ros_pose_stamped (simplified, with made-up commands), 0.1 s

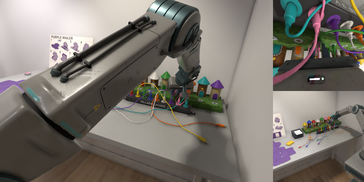R 794 -240 907, 62 17 -77, -25 97 1, 22. Base. Camera -2 -196 1228, 90 19 -38, 22 -98 3
pose: {position: {x: 0.7941, y: -0.2401, z: 0.9071}, orientation: {x: -0.117, y: 0.933, z: 0.046, w: 0.338}}
gripper: {position: 0.0216}
base: {forward: 0.0000, left: 0.0000, turn_left: 0.000}

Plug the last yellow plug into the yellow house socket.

pose: {position: {x: 0.7798, y: -0.2443, z: 0.9233}, orientation: {x: -0.119, y: 0.934, z: 0.048, w: 0.335}}
